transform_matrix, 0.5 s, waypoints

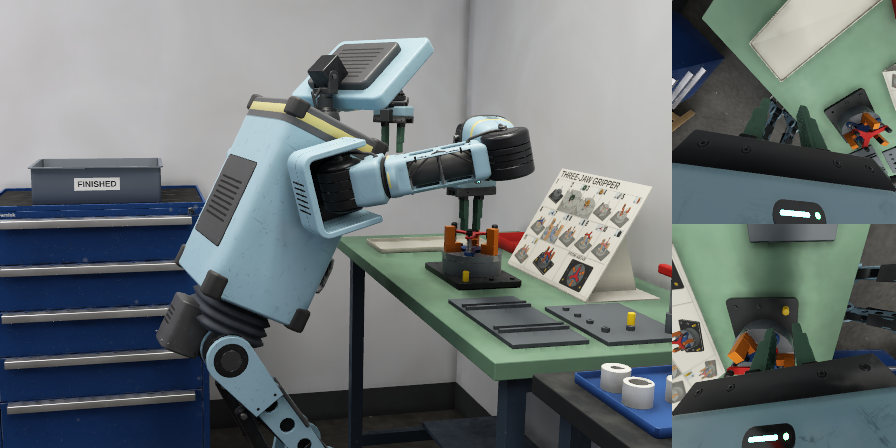R 442 -117 158, 1 0 -100, -100 -7 -1, 24. L 455 360 306, 0 0 -100, 49 -87 0, 38. Base. Camera -570 -1829 487, 36 92 -17, 93 -36 1
right matrix: 0.075 -0.997 0.007 0.442 -0.997 -0.075 -0.001 -0.117 0.001 -0.007 -1.000 0.158; gripper: 0.024
left matrix: 0.869 0.495 -0.002 0.455 0.495 -0.869 0.002 0.360 -0.001 -0.003 -1.000 0.306; gripper: 0.038
base: 0.000 0.000 0.000

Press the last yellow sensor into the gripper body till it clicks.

right matrix: -0.518 -0.856 0.005 0.482 -0.856 0.518 0.003 -0.269 -0.005 -0.003 -1.000 0.179; gripper: 0.029
left matrix: 0.869 0.494 -0.002 0.455 0.494 -0.869 0.002 0.359 -0.001 -0.003 -1.000 0.306
